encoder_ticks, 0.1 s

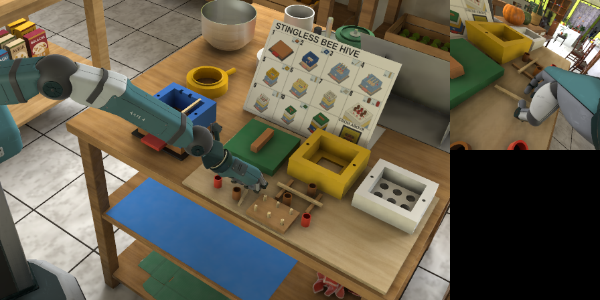R joints -61 73 54 12 31, 407 700 21, -21 27 -94, 80 60 0, 9, tips 18 30 107, 18 64 108, 7 43 74. Torso joints 708. Base. Camera 1234 75 1053, -63 41 -66, 52 85 4
1350,2879,2660,2183,2405,9,18,30,107,18,64,108,7,43,74,708,0,0,2048

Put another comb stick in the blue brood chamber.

1350,2880,2660,2182,2405,9,18,30,107,18,64,108,7,43,74,708,0,0,2048
